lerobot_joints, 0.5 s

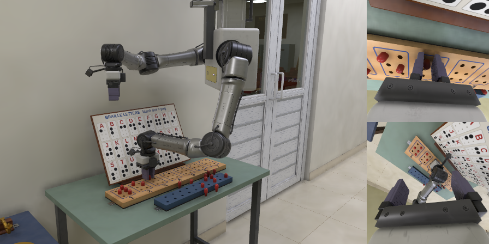R joints 81 -15 -73 56 72 -101 68, 540 177 396, 0 0 -100, 0 -100 0, 94. L joints 12 18 -39 93 21 -92 -17, 406 137 19, 0 0 -100, -82 -57 0, 20. Torso joints 508. Base. Camera 457 1499 581, -15 -96 -22, -99 15 1
{"right_j1.pos": 81.3, "right_j2.pos": -14.9, "right_j3.pos": -72.6, "right_j4.pos": 56.1, "right_j5.pos": 71.7, "right_j6.pos": -101.2, "right_j7.pos": 67.9, "right_grip.pos": 100, "left_j1.pos": 12.4, "left_j2.pos": 17.5, "left_j3.pos": -38.9, "left_j4.pos": 92.9, "left_j5.pos": 21.5, "left_j6.pos": -91.9, "left_j7.pos": -17.4, "left_grip.pos": 22, "t1.pos": 508.3, "forward.pos": 0.0, "left.pos": 0.0, "turn_left.pos": 0.0}

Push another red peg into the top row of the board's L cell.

{"right_j1.pos": 81.3, "right_j2.pos": -14.9, "right_j3.pos": -72.6, "right_j4.pos": 56.0, "right_j5.pos": 71.7, "right_j6.pos": -101.2, "right_j7.pos": 67.9, "right_grip.pos": 100, "left_j1.pos": 12.0, "left_j2.pos": 19.0, "left_j3.pos": -38.0, "left_j4.pos": 97.7, "left_j5.pos": 22.5, "left_j6.pos": -95.3, "left_j7.pos": -16.7, "left_grip.pos": 22, "t1.pos": 508.3, "forward.pos": -0.1, "left.pos": -0.1, "turn_left.pos": 0.0}
